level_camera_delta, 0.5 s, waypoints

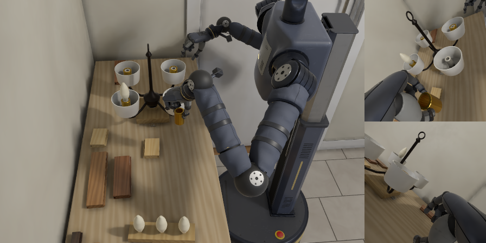R 32 932 1417, -48 85 -22, -77 -53 -36, 32, tips 15 14 124, 15 79 126, 6 44 74, -10 40 66, -21 39 60. L -6 824 905, 1 100 0, 70 -1 -72, 17, tips 15 -25 124, 15 -69 125, 7 -45 63, -10 -43 56, -22 -42 51. Base. Camera 1894, 0 69 72, 100 0 0

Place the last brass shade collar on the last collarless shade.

R501500500500500500500t500500500i500500500m500500500r500500500l500500500 L487503660500508501485t501483495i502517495m500500500r500500500l501501500 B500500500
